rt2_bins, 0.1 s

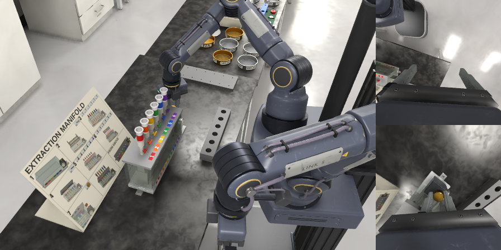R 475 -258 122, 0 0 -100, -86 -50 0, 26. L 281 449 432, 0 0 -100, 0 100 0, 110. Base. Camera 334 807 1115, 5 -70 -71, -100 -8 0

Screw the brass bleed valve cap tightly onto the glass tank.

0 128 128 125 128 128 128 255 128 128 128 128 128 128 0 128 128 128
